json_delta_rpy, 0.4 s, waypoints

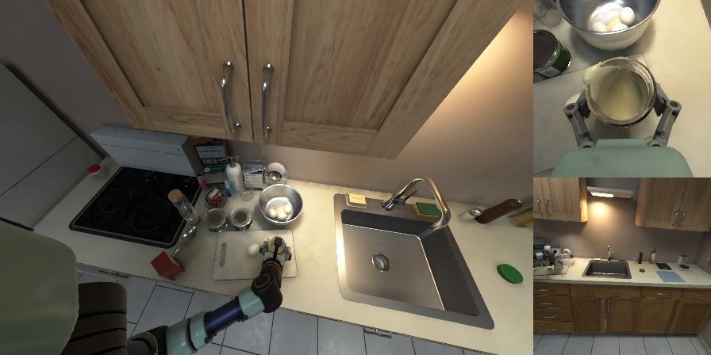R 192 296 84, 5 74 -68, 100 -7 0, 83. Base. Camera 188 74 825, -10 60 -79, 99 16 0

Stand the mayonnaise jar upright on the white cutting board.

{"arm": {"position": {"x": 0.1, "y": -0.6, "z": -4.0}, "rotation": {"roll": -0.1, "pitch": -0.4, "yaw": 0.1}, "grip": 0.60}, "base": {"forward": 0.3, "left": 0.0, "turn_left": 0.0}}
